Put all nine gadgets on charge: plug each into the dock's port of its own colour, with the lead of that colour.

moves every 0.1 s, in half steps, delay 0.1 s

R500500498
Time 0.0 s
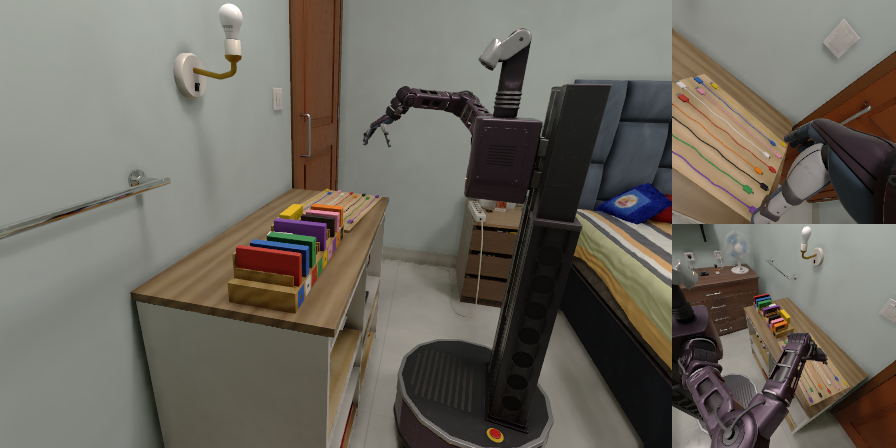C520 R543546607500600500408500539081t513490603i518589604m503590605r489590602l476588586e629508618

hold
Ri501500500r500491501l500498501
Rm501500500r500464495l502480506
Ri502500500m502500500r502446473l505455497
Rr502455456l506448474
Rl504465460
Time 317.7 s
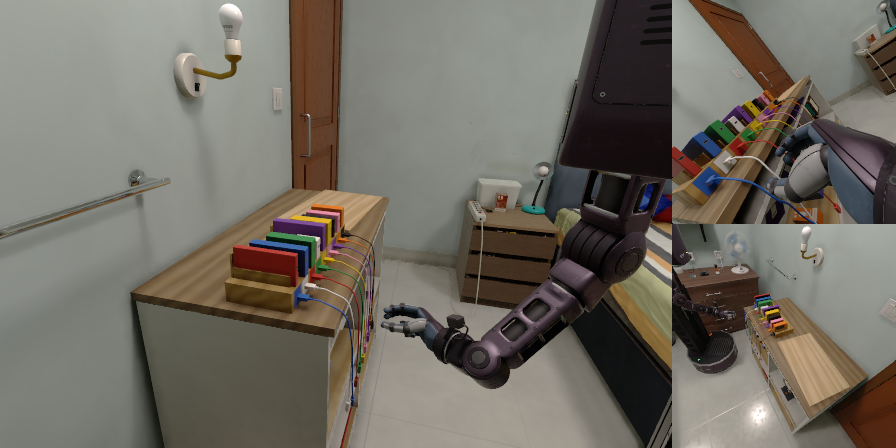C520 R530611406405514527527500596026t512520604i520559605m505559605r492534555l482532550e607558380

R498548500e494542499
R498544498e500542500
R500540498e502542500
R500540500e500540500
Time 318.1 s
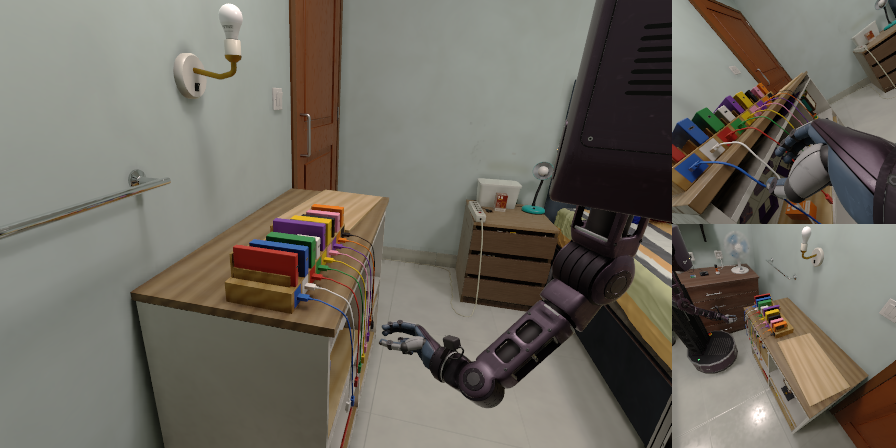C520 R530621406405514527527500596026t512520604i520559605m505559605r492534555l482532550e606568380

R498538500e502540500
R498540498e500542500
R498542498e498542500
R498542500e500542500
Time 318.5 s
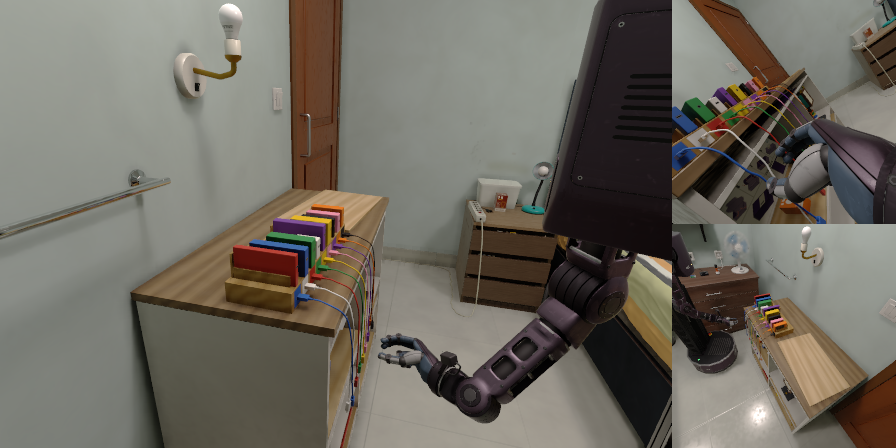C520 R530630406405514527527500596026t512520604i520559605m505559605r492534555l482532550e606576380

R498542500e500542500
R500542500e502542500
R500544498e500542500
R500542498e500542500
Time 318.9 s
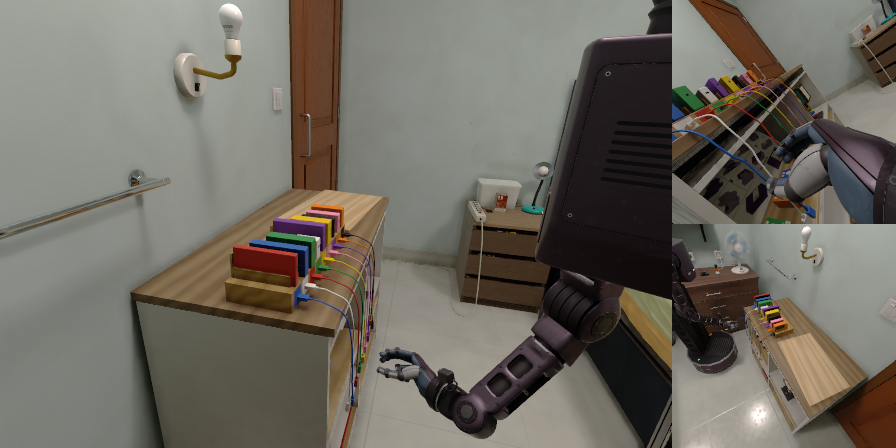C520 R530639406405514527527500596026t512520604i520559605m505559605r492534555l482532550e606586380

R498540498e502542500
R498540500e502542500
R500540500e502542502
R500542500e500540500
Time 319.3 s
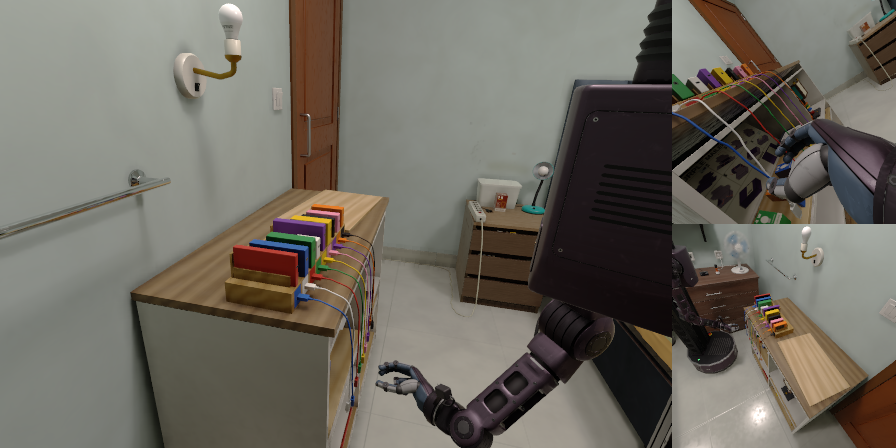C520 R530649406405514527527500596026t512520604i520559605m505559605r492534555l482532550e606595380

R498542498e500542500
R498544498e498542500
R500544500e498542500
R498538500e502540500
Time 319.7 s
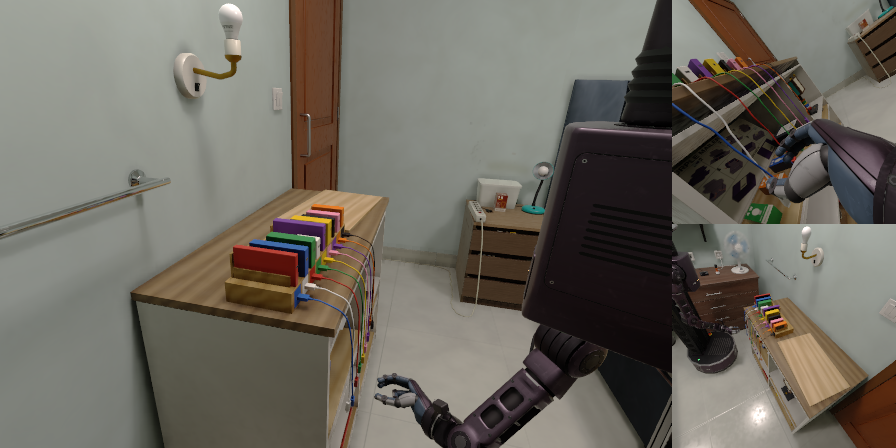C520 R530658406405514527527500596026t512520604i520559605m505559605r492534555l482532550e606604380

R498540500e502540500
R500542498e500542500
R500542498e500540500
R500538500e502540500
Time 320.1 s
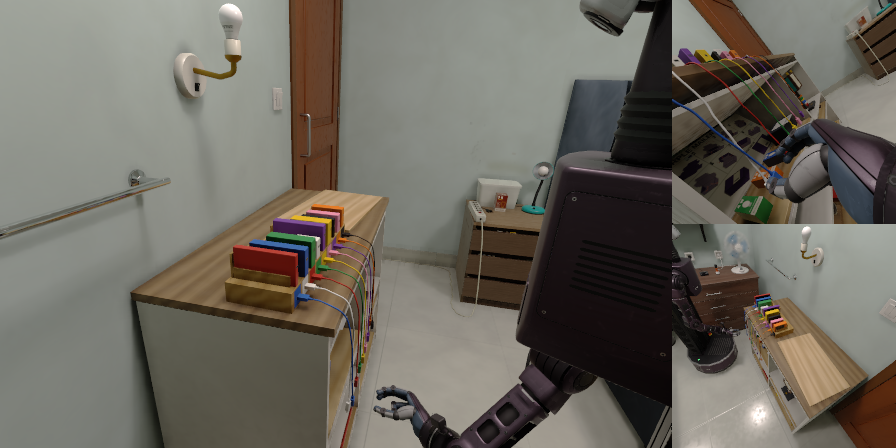C520 R530667406405514527527500596026t512520604i520559605m505559605r492534555l482532550e606613380

R498538500e502540500
R498540500e500540500
R500538498e502540502
R500532498e508540503
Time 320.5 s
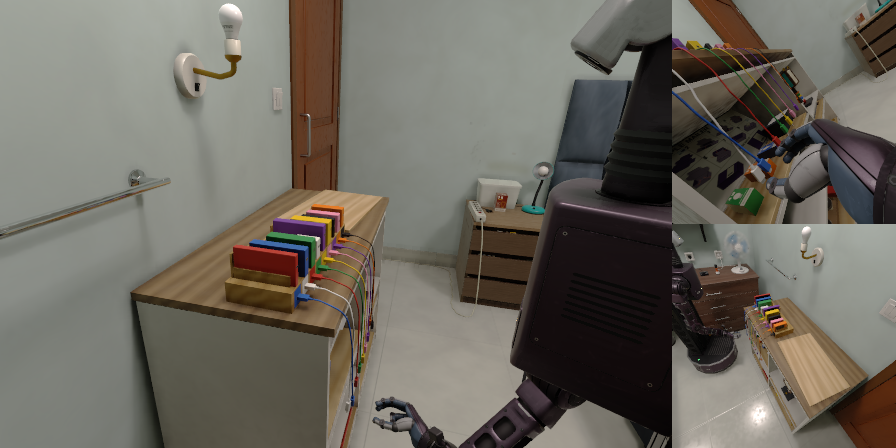C520 R530675406405514527527500596026t512520604i520559605m505559605r492534555l482532550e606622380

R500526500e512536503
R500516500e508522501
R500508500e502508500
hold
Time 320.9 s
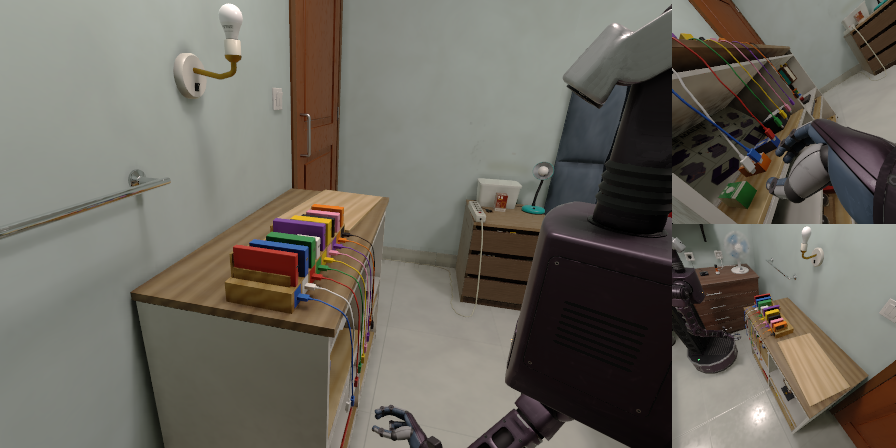C520 R530681406405514527527500596026t512520604i520559605m505559605r492534555l482532550e608629380

hold
R482492518500500502500t500499500
R464482537
R459480545502500502500
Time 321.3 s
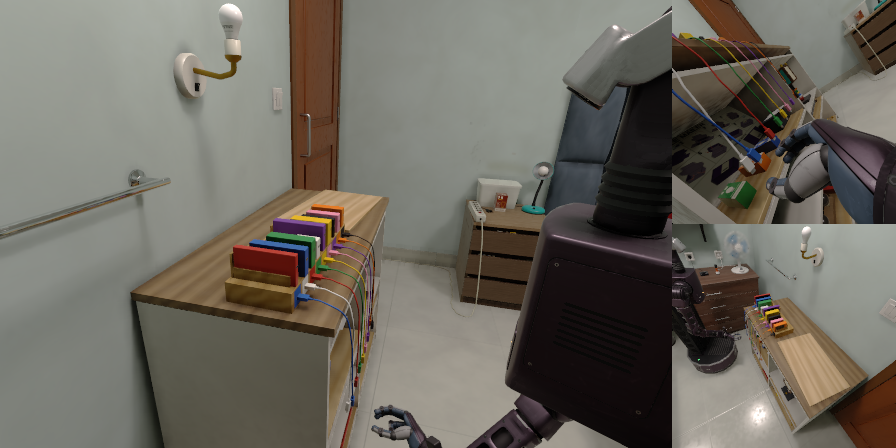C520 R528680407405513527527500596026t512520604i520559605m505559605r492534555l482532550e607629381

R461482543502502502500
R463490529
R467498514
R477502507
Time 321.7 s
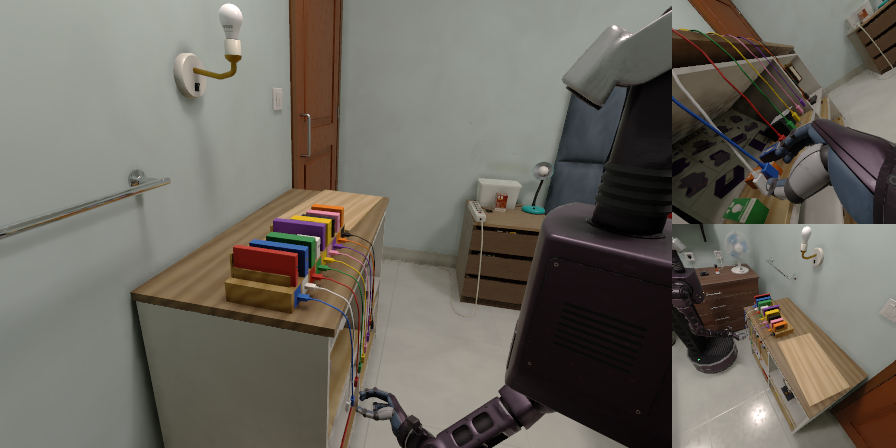C520 R520677416405512528528500596027t512519604i520559605m505559605r492534555l482532550e602629385

R486502504
R492502501
R496502500
hold
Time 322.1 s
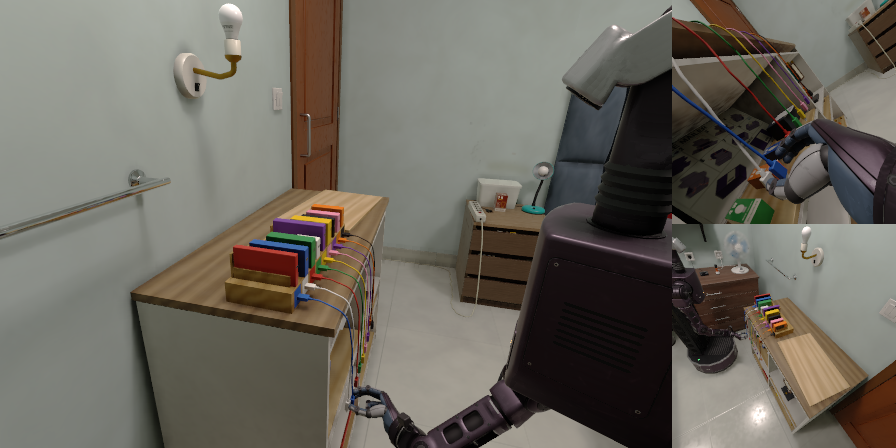C520 R516677417405512528528500596027t512519604i520559605m505559605r492534555l482532550e598628385

hold
hold
hold
R498500498
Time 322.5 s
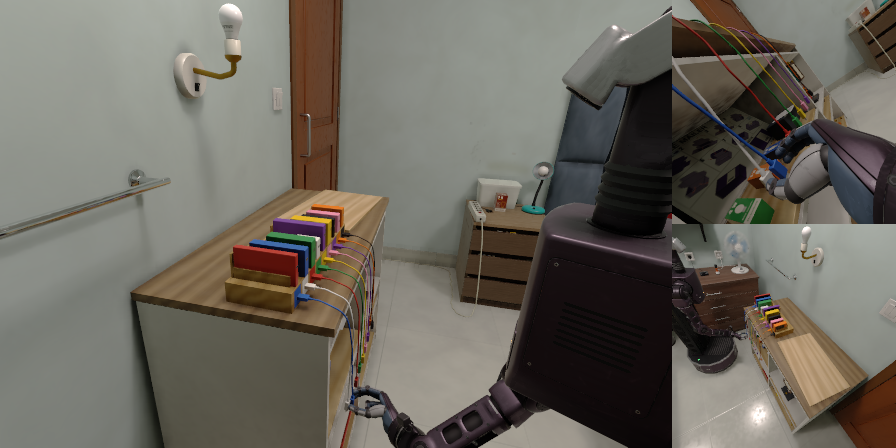C520 R516677417405512528528500596027t512519604i520559605m505559605r492534555l482532550e598628385

hold
hold
hold
hold
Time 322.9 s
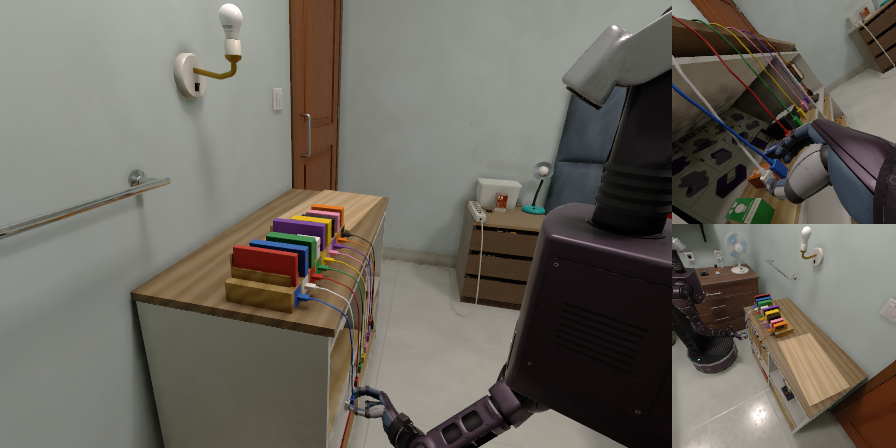C520 R516677417405512528528500596027t512519604i520559605m505559605r492534555l482532550e598628385

R500498500t500505500i500496500m500495500
R500498502
Rm500495500
Rt500504500i500496500m500495500
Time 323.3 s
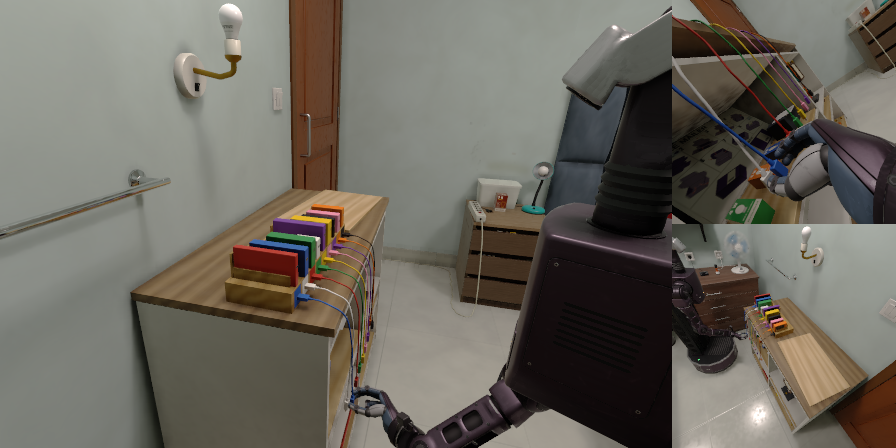C520 R516677417405512528528500596019t512523604i520556605m505555605r492534555l482532550e598628385

Rt500503500i500496500m500495500
Rt500503500i500496500m500495500
Rt500504500i500496500m500495500
Rt501500500i500496500m500499500
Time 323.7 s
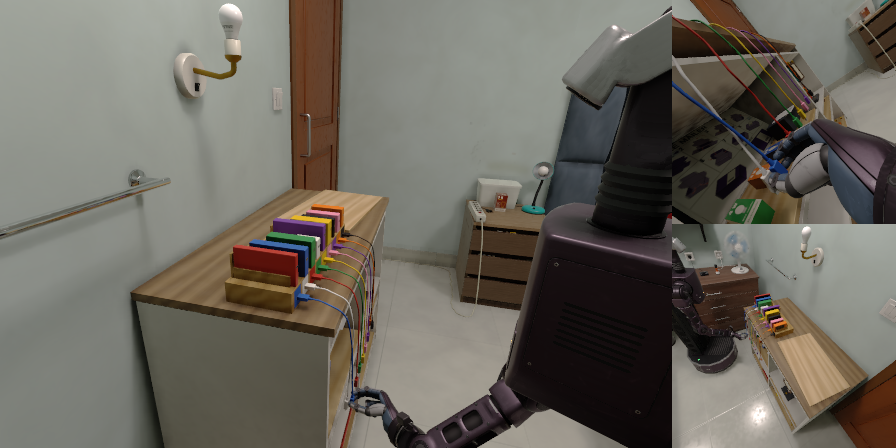C520 R516677417405512528528500596012t512526604i520551605m505550606r492534555l482532550e598628385

Rt500499500i500496500
Rm500501499
Rt500507498i499499499m500496498
Rt501513497i499498499m500494498r500500498l500501498
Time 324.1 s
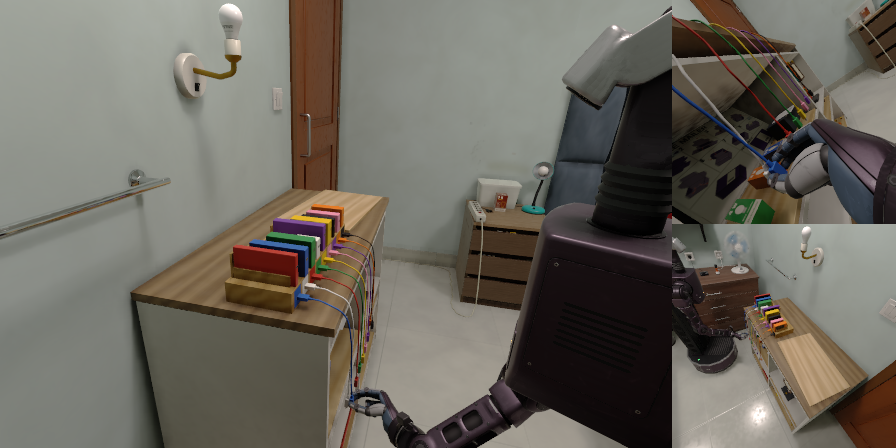C520 R516677417405512528528500596012t512525605i520548605m505550605r492534555l482532550e598628385

Rt502517495i499496498m500492497l501500498
Rt502514495r500500497
Rt501513496i499494498l501500498
Rr500500498
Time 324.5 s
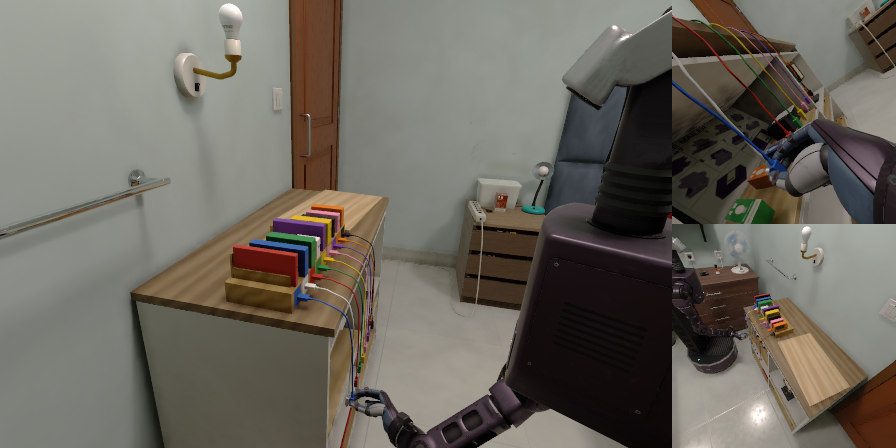C520 R516677417405512528528500596008t513528604i520549605m506549605r492534553l483533547e598628385

Rr500500498l500500498
hold
Rr500500498l500500498
hold
Rr500500498
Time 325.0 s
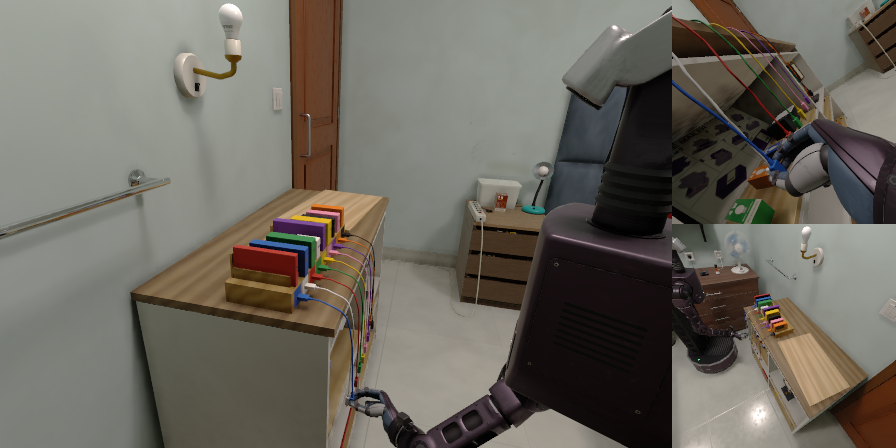C520 R516677417405512528528500596008t513528604i520549605m506549605r492534550l483533545e598628385

hold
R504496498t501516494i499493497m499491495r500501498l500501499
R512490497502498500500t501517494m499490495
R530478494506490499500i498492497
R545464490510476499500r499501499l500501499e583490540
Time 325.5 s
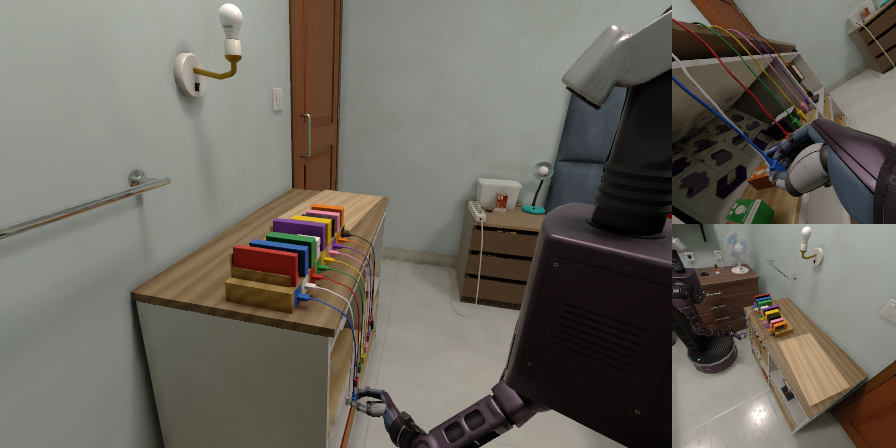C520 R518675417404512527527499596008t513528604i520549605m505548605r492534548l482534544e604628386

R551454486518460500500e597478565
R549446486524448501500e589464582
R540442485531440502500e572452592
R532440484535438504500
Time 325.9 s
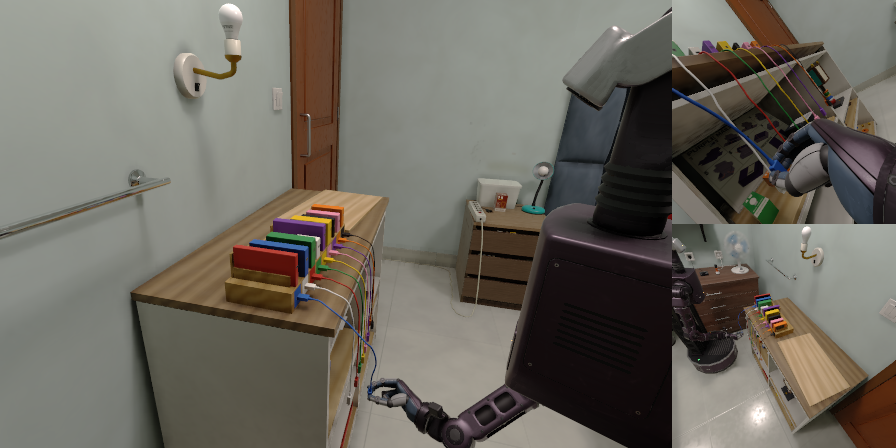C520 R527666414401511503501487599008t513528604i519549605m505548605r491535547l482535543e619624398

R524436481535440506500
R518430480537440510500
R511426478542442511500
R509424477544444513500
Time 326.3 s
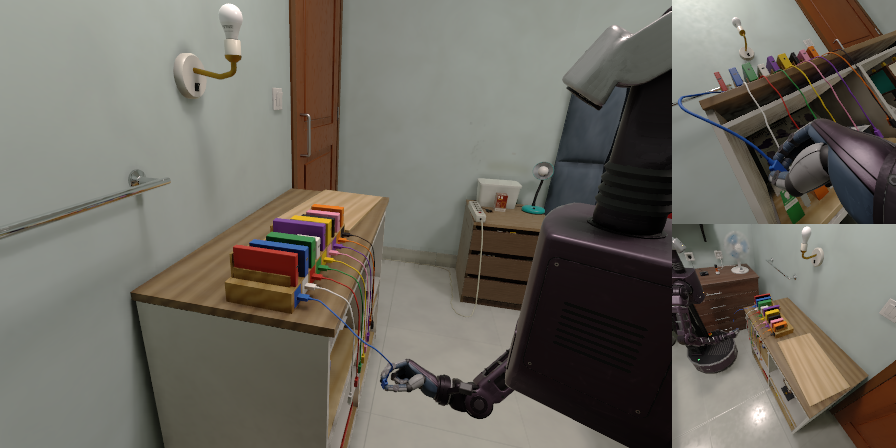C520 R534652409408512462461462584008t513528604i519549605m505548605r491535547l482535543e628612416

R507420477544446515500
R505418477546448515500
R504414479550452516500
R500410482552454516500
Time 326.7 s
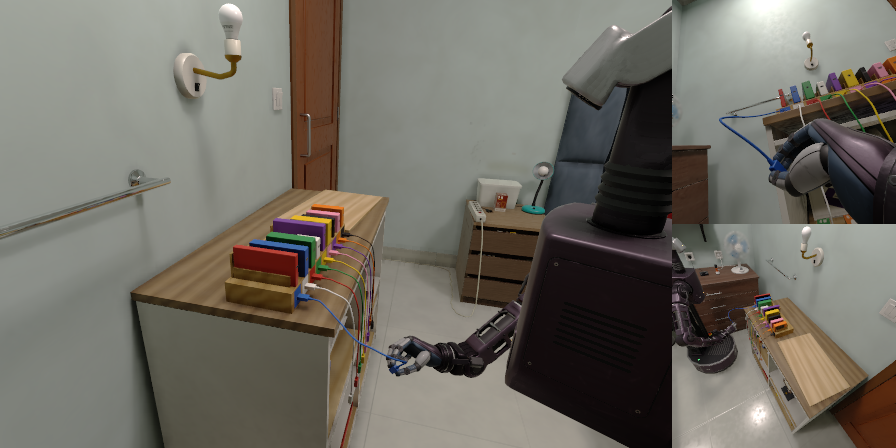C520 R536636403427521435440435546008t513528604i519549605m505548605r491535547l482535543e629599430

R494408487552456516500
R491408491550460514500
R489406493550464512500
R487404495552468512500t500517494i500493498r500501499l500501500
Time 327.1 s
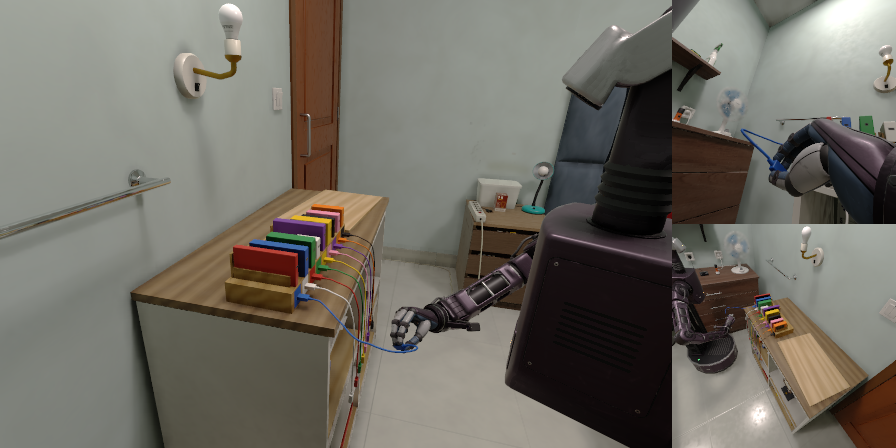C520 R536615399448544427442419493008t513528604i519549605m505548605r491535547l482535543e627580443

R486404498550470510500
R485406496547472508500
R484414498545476507500
R478422503543478507500e464434520
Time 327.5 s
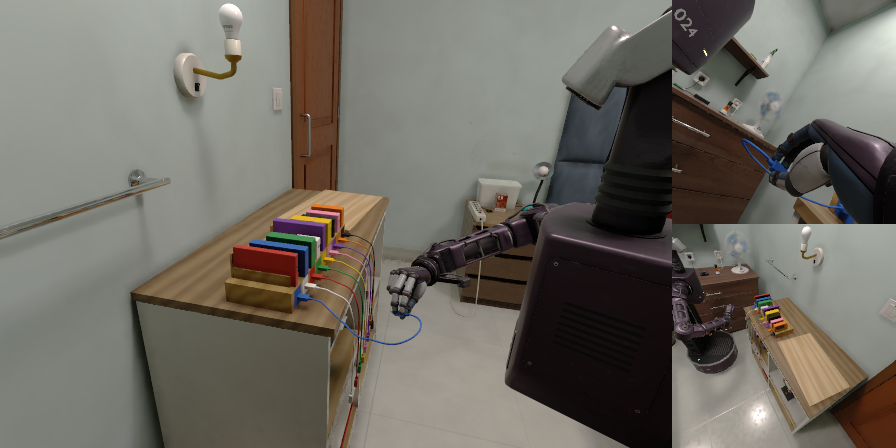C520 R534597399458564436452424456008t513528604i520549605m505548605r491536547l482535543e624569448

R467434508541478505500
R455448513539480505500
R444466523537482504500
R435480530537482504500
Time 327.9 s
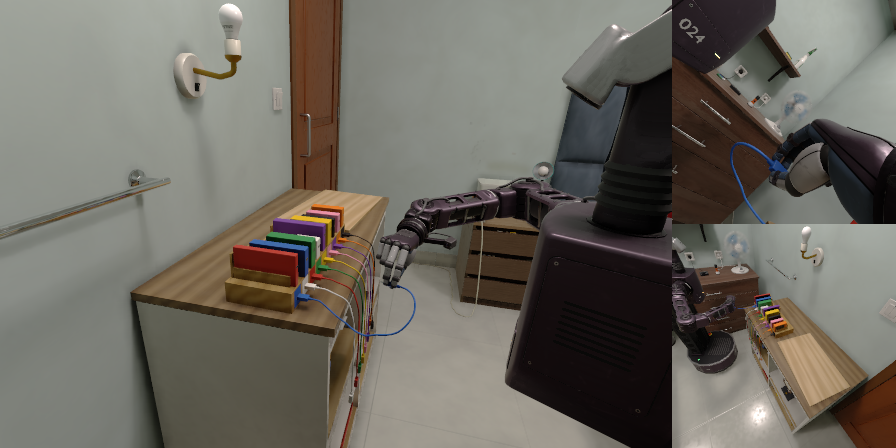C520 R528584401464580452464441428008t513528604i521548605m505548605r491536547l482536543e614556452

R428492535536484502500
R424498537534484502500
R424500537532486502500
R430502535530488500500
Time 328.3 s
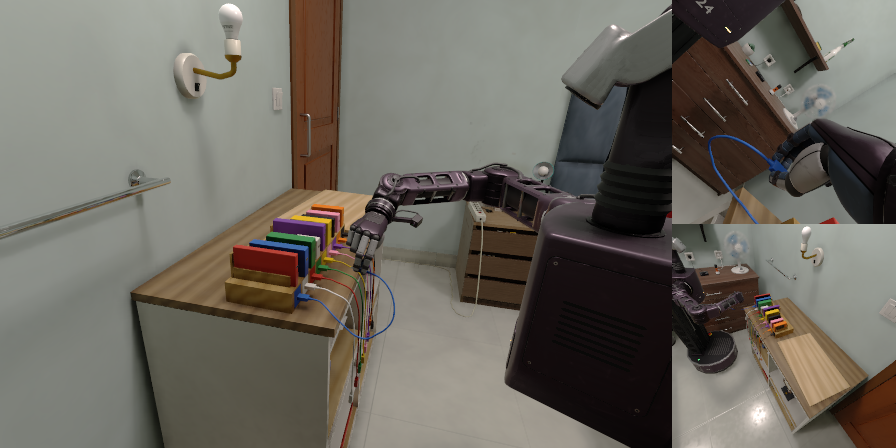C520 R513582410468590471476462411008t513528604i521548605m505548605r491536547l482536543e595549453

R447500527524490499500
R466500516516494500500
R481500508508498501500
hold
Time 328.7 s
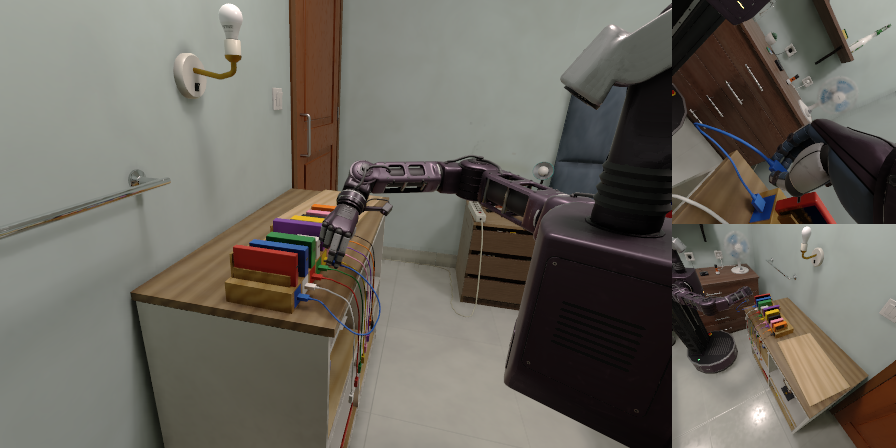C520 R501582417470594484483478404008t513528604i521548605m505548605r491536547l482536543e581545450

R500498498502500502500
hold
hold
hold
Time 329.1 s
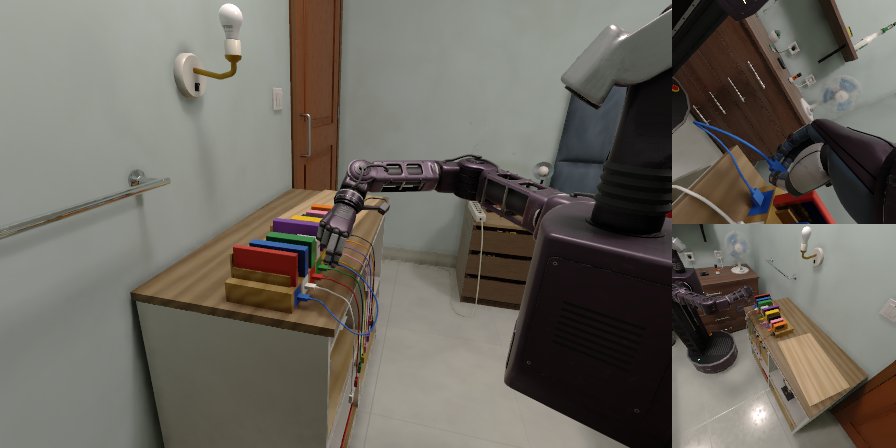C520 R500582417469594486483480403008t513528604i521548605m505548605r491536547l482536543e581545450

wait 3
R502498496
hold
hold
R498500500502500498500
R493506511506504487500
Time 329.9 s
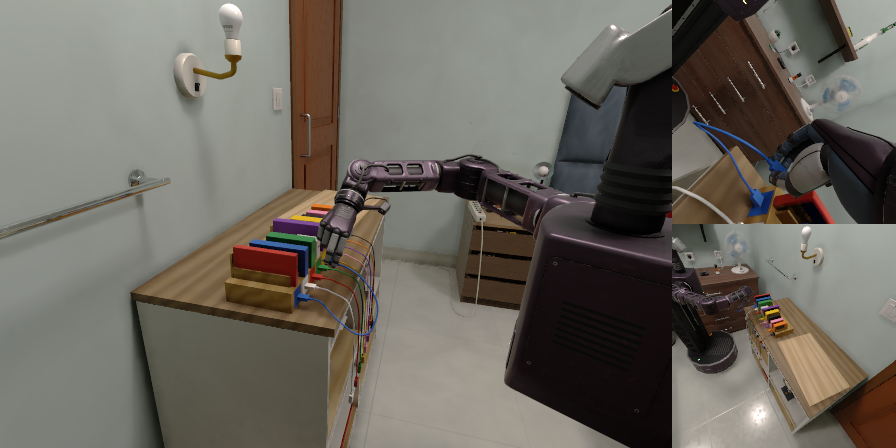C520 R500582417469594486483480403008t513528604i521548605m505548605r491536547l482536543e581545450

R487510524511508478500
R484512530515510474500
R482512530515510476500
R475510523510506485500
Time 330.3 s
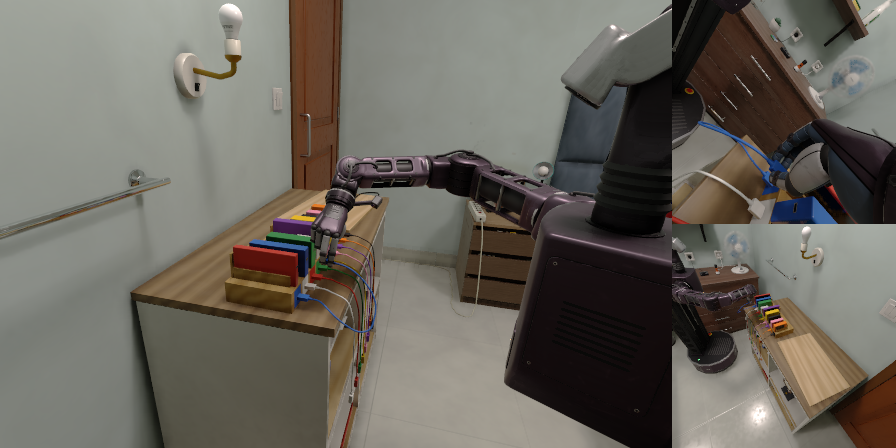C520 R498585423484599495475491403008t513528604i521548605m505548605r491536547l482536543e575542448

R470508516505504493500
R475504507
R486500502502500500500
R494498499
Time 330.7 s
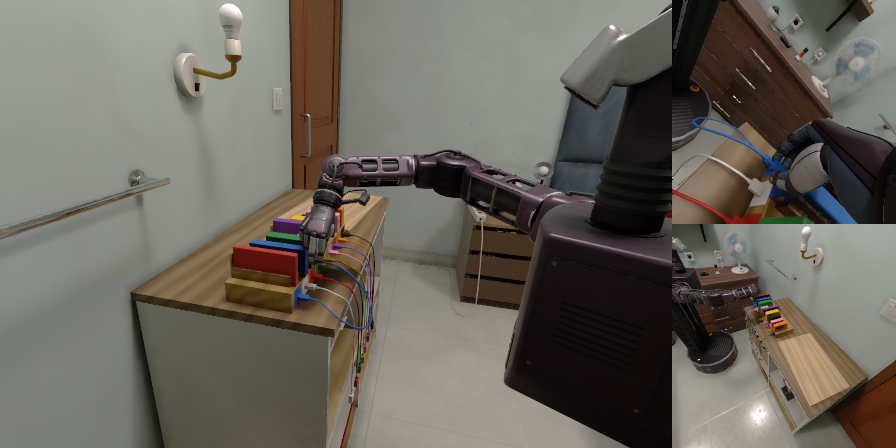C520 R493586427489599499473496404008t513528604i521548605m505548605r491536547l482536543e567541444

hold
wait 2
R498498498
R494498499
R490498499
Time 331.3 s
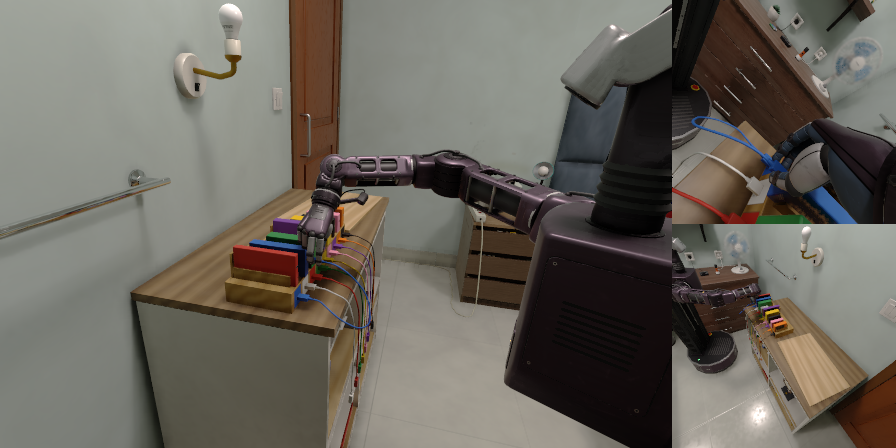C520 R492586427489599499473496404008t513528604i521548605m505548605r491536547l482536543e566541443

R490498499
hold
hold
R498496496
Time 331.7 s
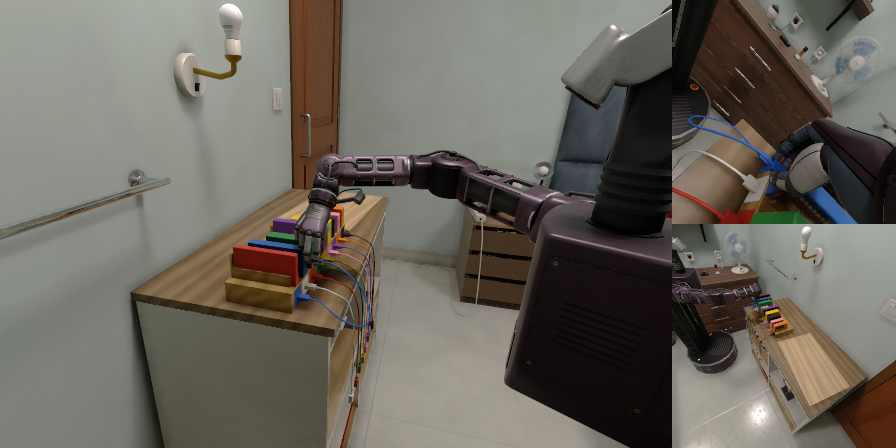C520 R490586427489599499473496404008t513528604i521548605m505548605r491536547l482536543e564542442

hold
R500496498
R500498502
hold
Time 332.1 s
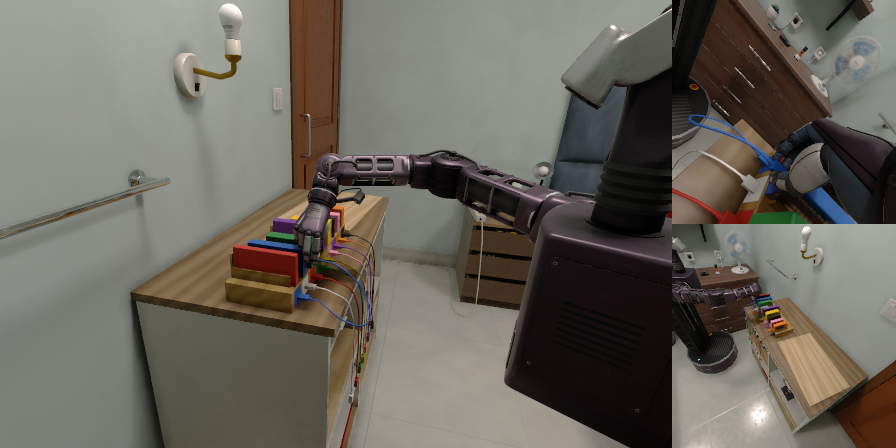C520 R490586427489599499473496404008t513528604i521548605m505548605r491536547l482536543e564542442

R500502502
R500504500t502517494m499490495
R498504496
R497502494
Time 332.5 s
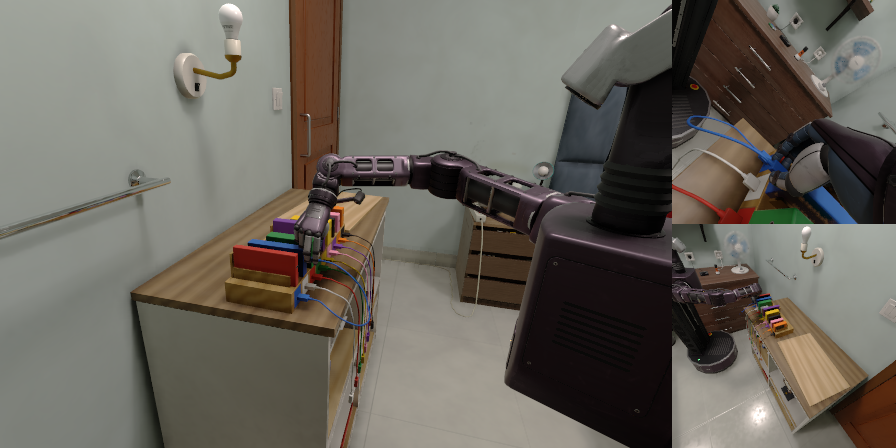C520 R490586428489599499473496404008t513528604i521548605m505548605r491536547l482536543e564542442

R497500494
R497498494
R499496494
R499496494
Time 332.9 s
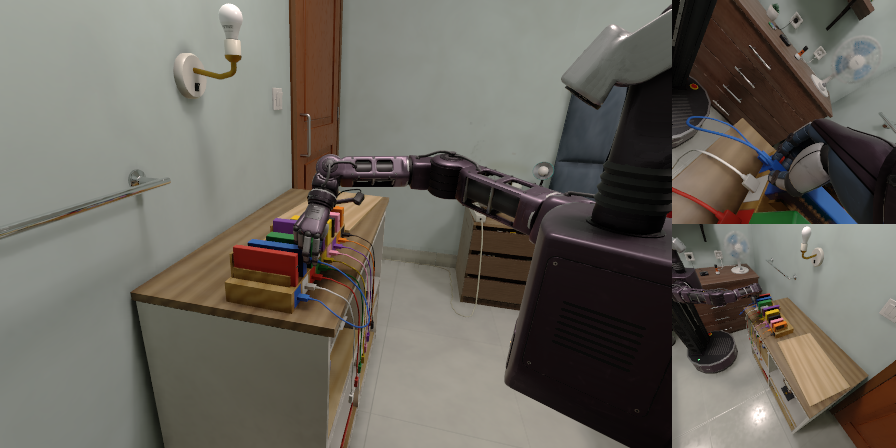C520 R490586427489599499473496404008t514527604i521549605m505547605r491536547l482536543e563542442

R499498494
Rt499518494m500492496
hold
hold
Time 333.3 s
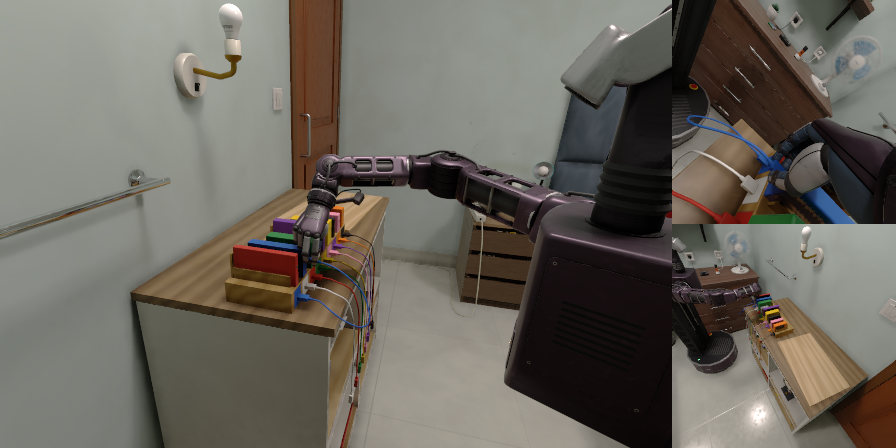C520 R490586427489599499473496404008t514527604i521549605m505547605r491536547l482536543e564542442

R500502498
R500504502
R498504504
R497504504
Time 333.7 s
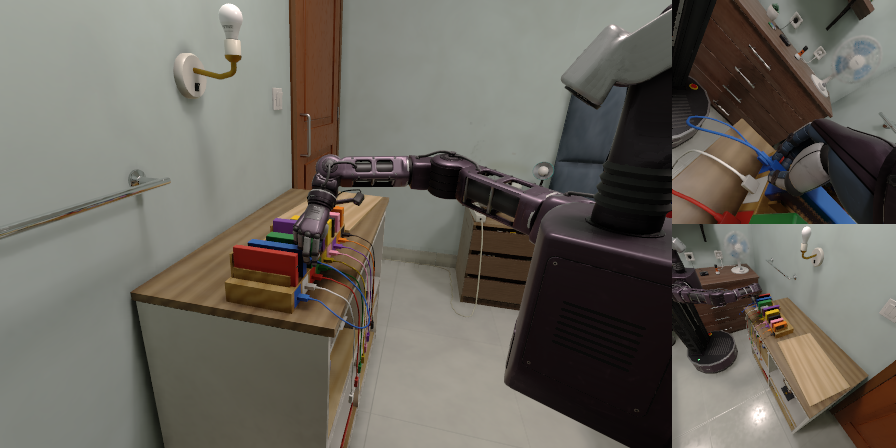C520 R490587427489599499473496404008t514527605i521549605m506547605r491536547l482536543e563542442

R493504505
R491502505
R491502505
R490502503t498516494i498492497m499490496
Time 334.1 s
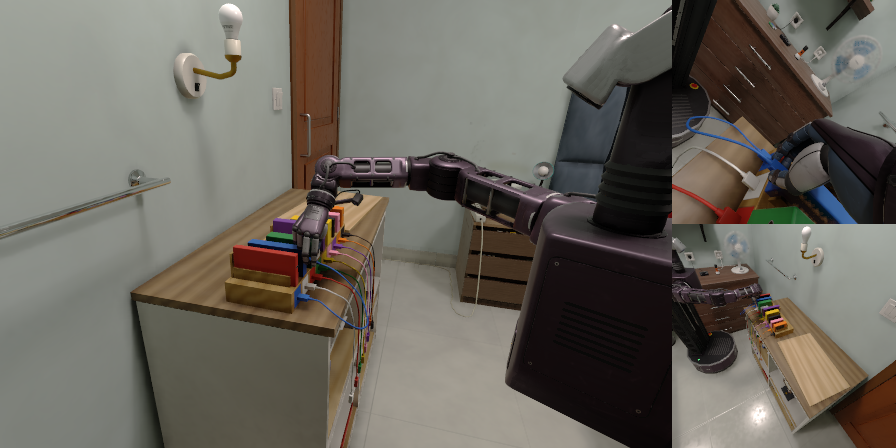C520 R489587428489599499473496404008t514528605i521549605m506548605r491536547l482536543e562543442

hold
hold
hold
R498504500t498508498i499496499m499495498
R502504500t501500500i501500500m500499500
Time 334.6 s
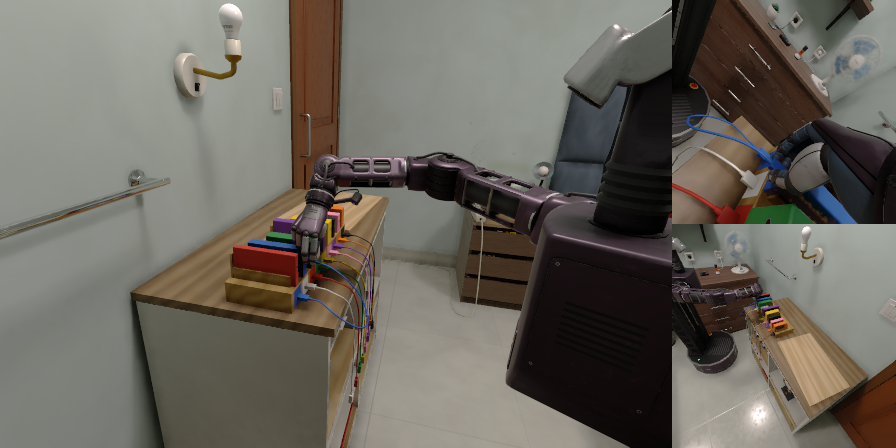C520 R489587428489599499473496404008t514529604i521550605m506548605r491536547l482536543e562543441

Rt500498500i500502500m500502500
R502502500t500496500i500504500m500504500
R502492500t499494500i500506500m500507500r500500501l500500501e502486498
R504478498500500502500t499496500i499505500m499507500r500498505l500498504e504476500
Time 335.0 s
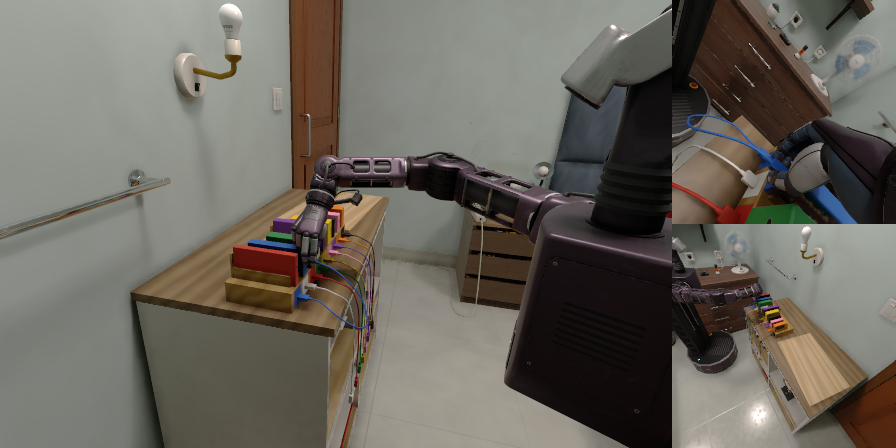C520 R489587428489599499473496404013t515526605i521552606m506551605r491536547l482536543e562543442

R505458495503500512500t499498500m499504500r500499504l500499503e523468507
R507442495507500523500t499500500r500498504l501498505e544466517
R511434495510500533500r500499504l500500503e561470523
R513436492509500537500r500499504l500500501e565480524
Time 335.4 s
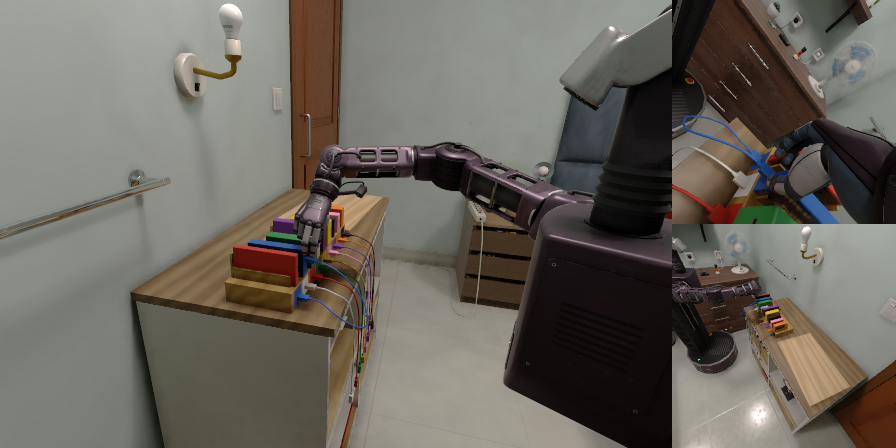C520 R490579428480598502473496404022t514522605i520557606m505557605r492534551l482534546e567536443

R519458490501502526500i500499500r500501503l500500501e553494520
R526484485491502509500r500500501e542506515
R547498474478504503500r500500501
R570500465468504502500l500500501
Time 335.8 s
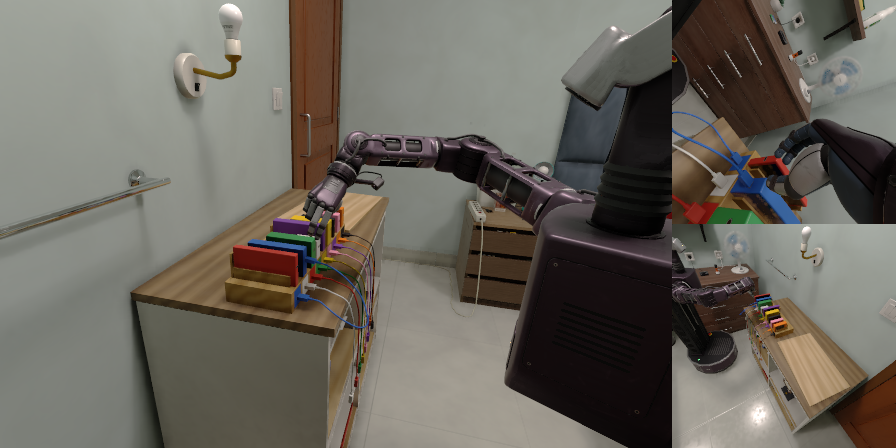C520 R493570426463593503473492404021t513522605i520556606m505557605r492534555l482534548e579534447

R586500459462506503500
R591500455458508501500
R593500450456508499500
R593504450453508498500
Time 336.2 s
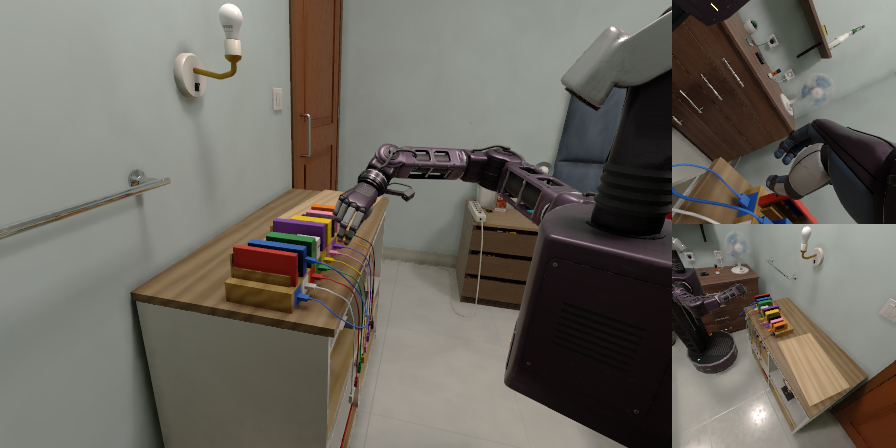C520 R510570418460590481469467411021t513522605i520556606m505557605r492534556l482534549e598541452

R587510455451508498500l501499501
R580520460451510496500
R564536466451512494500t499500500
R547556474449512492500
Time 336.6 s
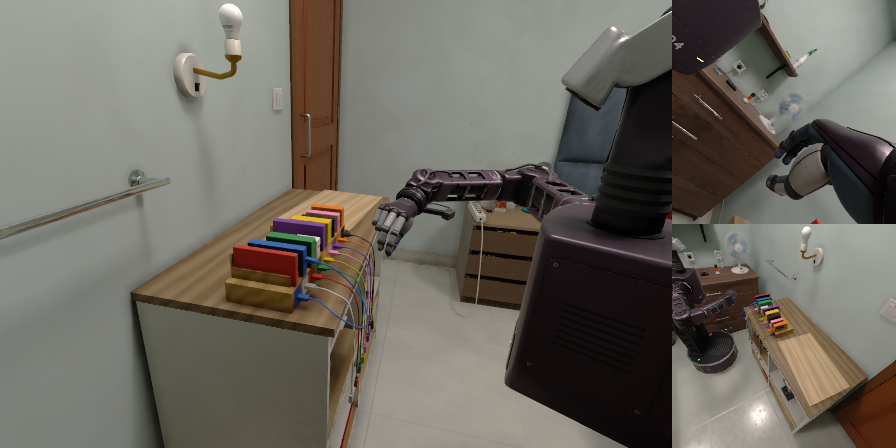C520 R529572407459579454462440430021t513522605i520556606m505557605r492534556l482533550e619551451

R528578484448514490500
R515594492448516488500
R505604495450520486500
R502608496450522486500
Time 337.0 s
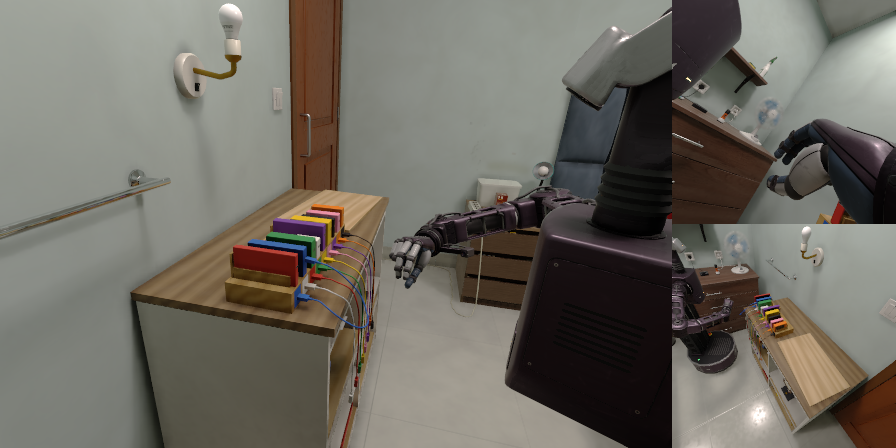C520 R537587403457559432451421462021t512522605i520556606m505557605r492533556l482533550e628563448

R503612496450524484500
R503612496449528480500e491570479
R503610496449532480500e493570475
R505610495451536478500
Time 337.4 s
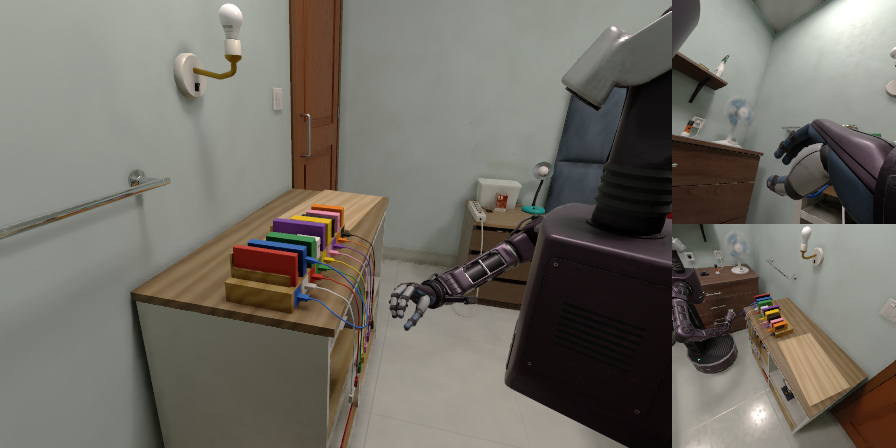C520 R537610402449536422438421504021t512522605i520556606m505557605r492533556l482533550e626578444

R508608497453540478500
R512606501453544478500
R515602504457548477500
R515598506459552479500
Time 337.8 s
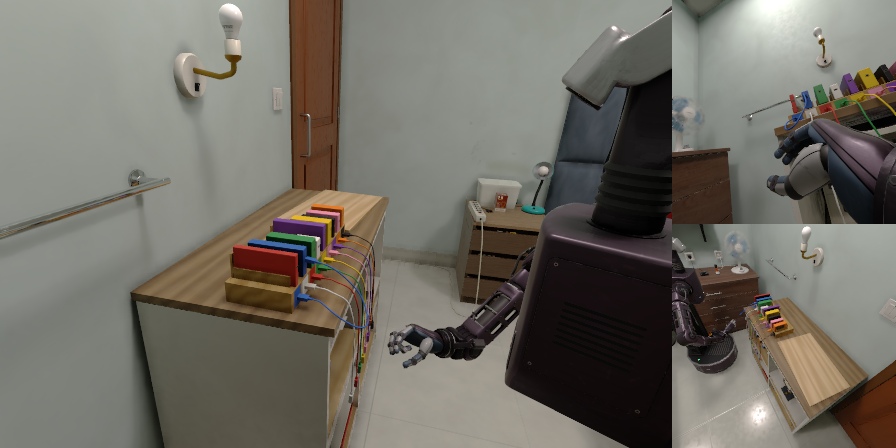C520 R538633402431517429435442549021t512522605i520556606m505557605r492533556l482533550e627594436

R515594508461554481500
R515592508464556482500
R513590506466560484500e497558428
R509586507468562488500
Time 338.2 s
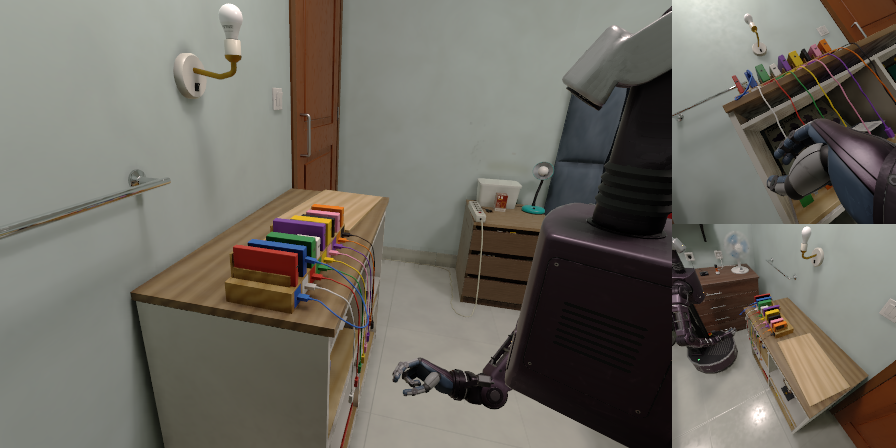C520 R542654405411512457455470584021t512522605i520556606m505557605r492533556l482533550e629608422

R501586506471562489500
R491584507473560493500
R481580508477552497500e452554401
R475576509484540498500e439544411
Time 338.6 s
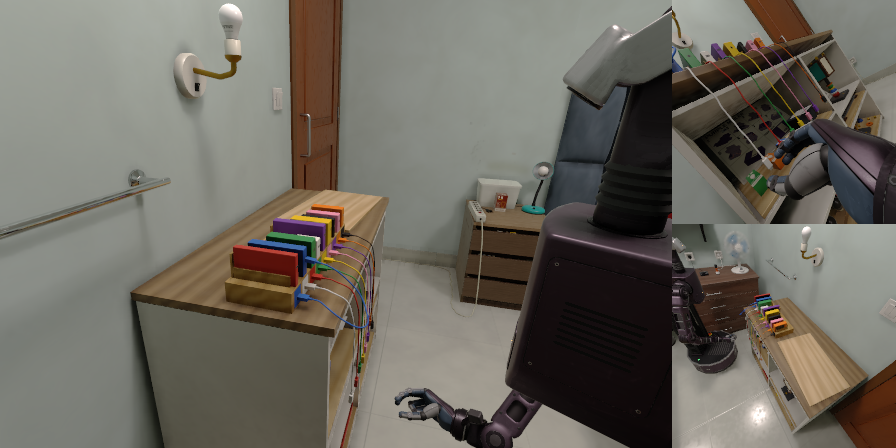C520 R542673408401514497496493600021t512522605i520556606m505557605r492533556l482533550e624620403

R475556507490524497500
R479530507
R488514503
R494504501500500500500
